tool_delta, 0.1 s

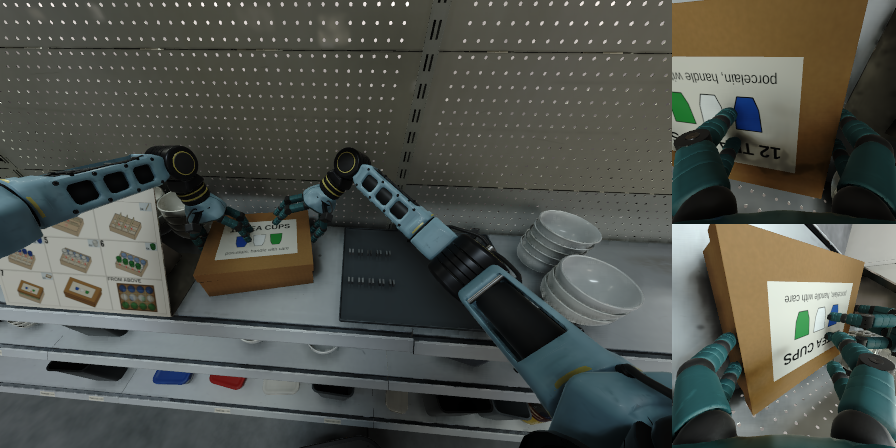R -105 408 442, -65 75 -10, -74 -66 -11, 99, tips 19 -57 131, 19 58 131, -19 58 131, -19 -57 131. L -288 426 413, 16 99 3, -98 16 -15, 100, tips 19 59 131, 19 -57 131, -19 -58 131, -19 59 131. Base. Head -8 42. Camera 523, 0 67 74, 100 0 0

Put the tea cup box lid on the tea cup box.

R502509508498500500485t500513502i500499501m500500500r500516503 L500500503501499500485t501487502i500498500m500499499r500485502 B500500500
